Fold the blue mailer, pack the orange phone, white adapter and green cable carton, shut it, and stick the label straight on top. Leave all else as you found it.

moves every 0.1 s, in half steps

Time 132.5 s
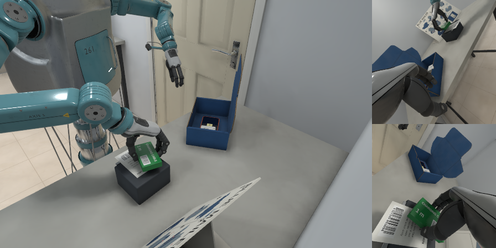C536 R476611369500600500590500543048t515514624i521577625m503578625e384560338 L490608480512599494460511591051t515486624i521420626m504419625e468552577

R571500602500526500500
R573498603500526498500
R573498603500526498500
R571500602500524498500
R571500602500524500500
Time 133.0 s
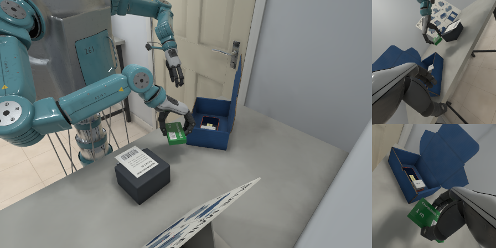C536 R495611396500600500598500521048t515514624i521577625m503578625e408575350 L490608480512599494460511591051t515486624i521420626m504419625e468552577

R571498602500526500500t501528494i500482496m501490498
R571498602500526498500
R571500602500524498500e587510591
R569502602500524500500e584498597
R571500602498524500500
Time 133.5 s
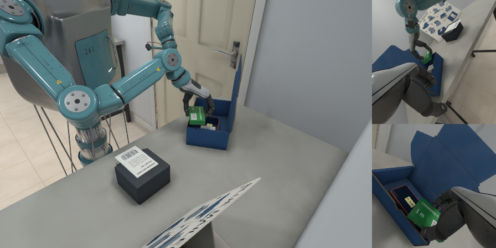C536 R514611422499600500600501498048t514514624i521577625m504578625e433579374 L490608480512599494460511591051t515486624i521420626m504419625e468552577

R571500602498524498500
R571500602500526498500
R564502595500524500500e554460614
R542502561500514500500e534466569
hold
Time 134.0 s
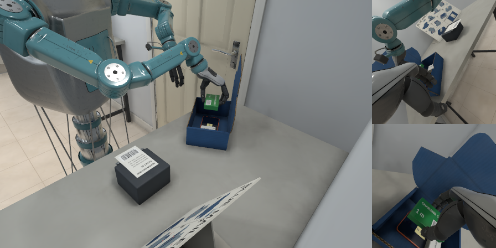C536 R528610444499600500598501481048t514514624i521577625m504578625e448572402 L490609480512599493460511591051t515486624i521420626m504419625e468552577

hold
R499502496500500498500
R500502500
hold
R500520500e498500498
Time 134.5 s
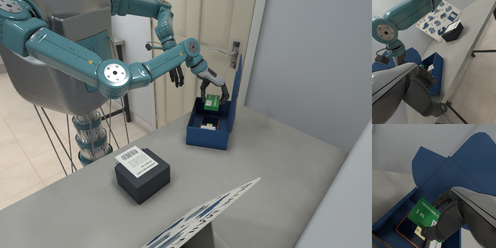C536 R528611444500600500598500481048t514514624i521577625m504578625e448572402 L490608480512599493460511591051t515486624i521420626m504419625e468552577

R500554500t502527495i499483497e497502495
R500576498e499502496
R500580500e500500498
R500570500e502498502
R498556500e501498504
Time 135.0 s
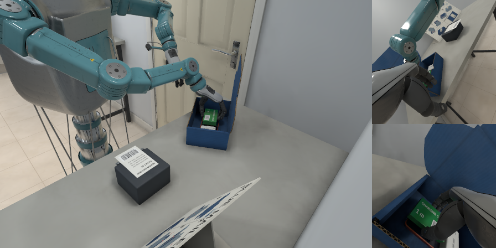C536 R528629444500600500598500481048t514514624i521577625m504578625e448572402 L490608480512599494460511591051t515486624i521420626m504419625e468552577

R500534500e501498504
R500514500e502498502
Rt501514498i500492499m500495499
Rt500501500i500500501m500499500
Rt500499500i500501500m500501500
Rt500499500i500501500m500502500
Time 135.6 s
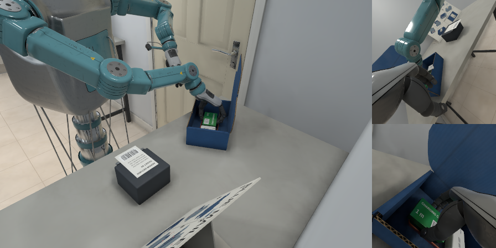C536 R528632444500600500598500481053t514511624i521579626m504580626e448572402 L490608480512599493460511591051t515486624i521420626m504419625e468552577

Rt500499500i500502500m500502500
Rt500498500i500502500m500503500
Rt500493500i500508500m500507500
Rt501494500
Rt501497500
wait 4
Rt500501500
hold
hold
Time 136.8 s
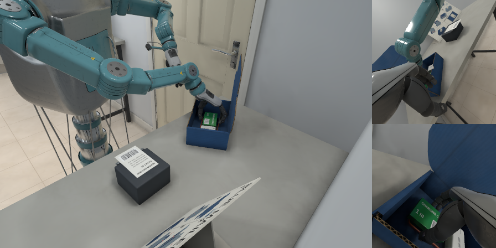C536 R528632444500600500598500481066t515506625i521587626m504587626e448572402 L490608480512599493460511591051t515486624i521420626m504419625e468552577

R500480500e508484491
R500444500e514464478
R500416498e517456475
R500408500e515456476
R500428500
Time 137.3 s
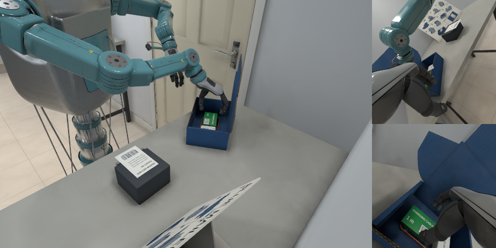C536 R528617444501600500598499480066t515506625i521587626m504587626e451564397 L490608480512599493460511591051t515486624i521420626m504419625e468552577

R500464502
R500492500
hold
hold
R495452495508500499500t500502500i500499500m500497500 L528502489497480506500i500501500m500501500
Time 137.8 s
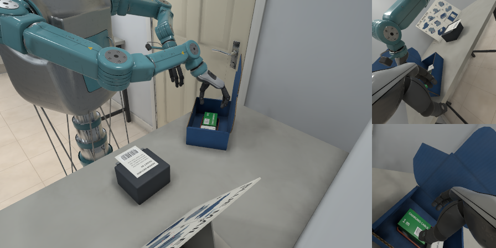C536 R528612444500600500598500481066t515507625i521587626m504587626e451562397 L490608480512599493459511591051t515486624i521420626m504419625e468552577

R492402490517500497500t500508500i500494500m500492500 L555506480494458509500
R490378486519502495500t500511500i500490500m500488500 L568508472494448511500t500499500
R488380488519502497500t500511500i500490500m500488500e500456457 L568508474494448511500
R488380490521500498500t500510500i500489500e499454461 L567508476492448511500
R490380488521500498500t500508500i500494500m500494500e498456467 L567508476492448511500
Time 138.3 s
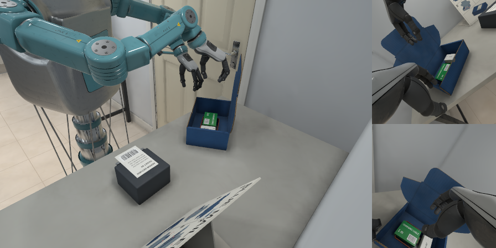C536 R526584442503599516598500480040t515519625i521575626m504573626e451553385 L506610474505600492426509566050t515486624i521421626m504420625e474558567

R495382483519500497500t500503500i500493500m500496500e498456475 L568506474494448511500
R510390477519500497500i500497500m500499500e499456484 L566508473494448511500
R543416465519500497500t500505499i500493499m500497499 L566508473494448511500
R576446453521500498500t500502500i500499500m500499500 L563508477494452511500
R595476446521500496500 L539504485495470505500
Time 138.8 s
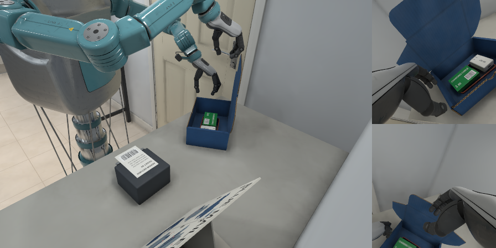C536 R536559433506593535598502480028t515525624i521567626m504569625e452542383 L524612466498599486403501522050t515485624i521421626m504420625e480563551

R597492447517500495500i500502500 L515502495498488502500
R563500465511502496500
R525500486
hold
hold
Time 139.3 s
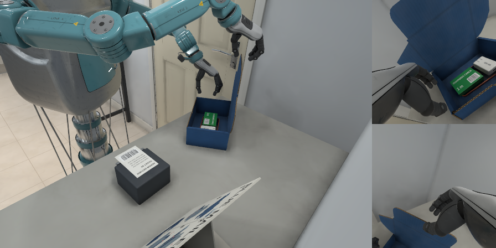C536 R547558427508591542598501479029t515524625i521569626m504569626e454539389 L525612466499599486402501520050t515485624i521421626m504420625e481563549

hold
hold
hold
L502498500
hold
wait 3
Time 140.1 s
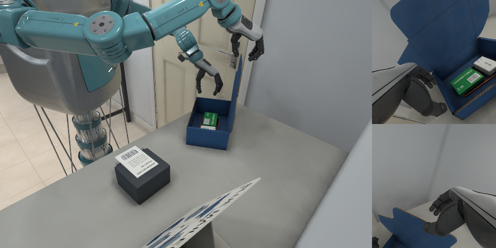C536 R547559428508591542598501479029t515524625i521569626m504569626e454539389 L525612466499599486402502520050t515485624i521421626m504420625e481563549

Re498486491
Re498476487
Re496474487
hold
hold
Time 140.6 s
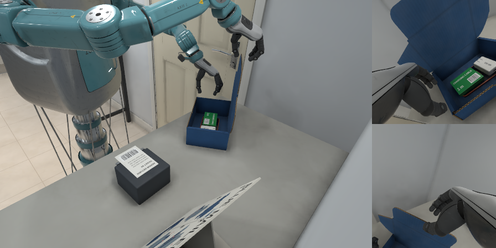C536 R547558427508591541598501479029t515524625i521569626m504569626e453535387 L525612466499599486402502520050t515485624i521421626m504420625e481563549

hold
R500524502500498500500t500504500i500497500m500496500 L498522491
R500546502t500505499i500497499m500498499 L495540485e501514484
R500554498t501516496i499490498m500495498 L494534487
R500542498t500504500i500496500m500495500
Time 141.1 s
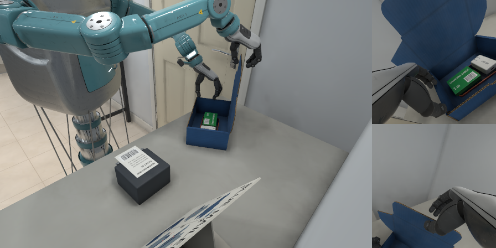C536 R546566428508591542598501480019t515531623i521564625m504566625e453540386 L524616464499599485402502520051t513486624i521421626m504420625e481565547

R500526500t500501501i500498501 Lt502499500
R502512500t499498502i500498501m500496501 Lt503499501
Rt500502500i500496500m500495500
Rt500504500i500495500m500495500 Lt503499501
Rt500505500i500495500m500494500
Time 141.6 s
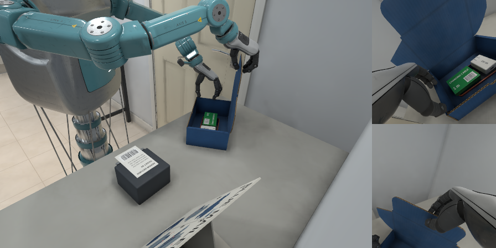C536 R546569428508591542598501480009t515534624i521559625m504558626e453542385 L524616464498599486402501520050t513486624i521421626m504420625e481565547

Rt500504500i500495500m500495500 Lt504499500
Rt500504500i500494500m500494500
Rt500505500i500495500
Rt501508497i500495498m500497498 Lt504499501
R500502498500500498500t502521491i499488494m501494496 Lt505499501
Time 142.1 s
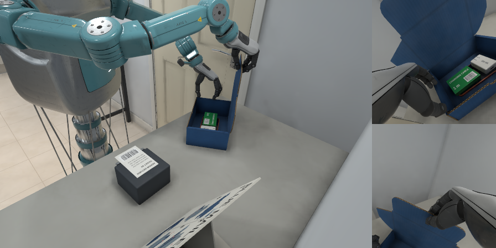C536 R546569428508591542598501480000t515538625i521553626m504553626e453542385 L524616464498599486402501520050t514486624i521421626m504420625e481565547

R494502499498500487500t504531483i498481489m501490493e487506469
R486500501494500477500m501489494
R479500502493500470500t504530485i498480490m500488494
R477502504494500466500
R477504504494500464500 Lt504498500
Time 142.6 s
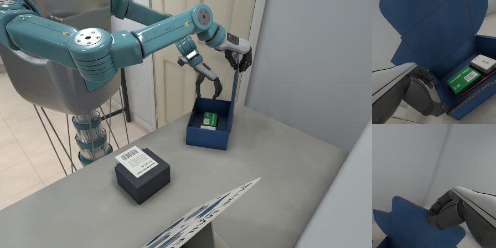C536 R543569428527589537596480480000t515541623i521553625m502552625e447546374 L524616464498599486402501521050t515486625i521421626m504420625e481564547

R475508504493500462500i498479489 L496514499500498498500
R475512504491500460500
R475516505491500458500 L498514498
R475520505492500456500 Lt504499500
R475526505490500453500
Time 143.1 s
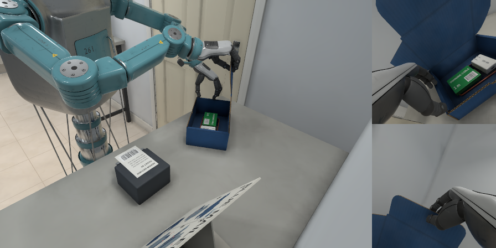C536 R538570429555577532583448482000t516541623i522554625m502551625e439561367 L524616464498599486402501520050t515486624i521421626m504420625e481564547

R477530506489500449500t502528486
R479536506489500447500i497476488m503489493e450598515
R483540505489500449500
R489544504489500451500
R494544501490502455500e452586552 Lt505499501
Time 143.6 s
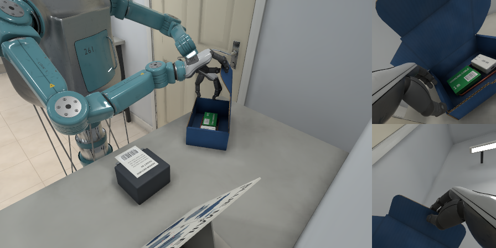C536 R532573430585546527550414489000t516543623i522555626m502552625e426584371 L524616464498599486402501520050t515485624i521421626m504420625e481565547

R496548501489502459500t501525487i498475487m503487493e468556543
R500546500491502462500e489526526
R500546500492500466500
R502544500493500472500 L498514498t504500500
R506542501494500479500
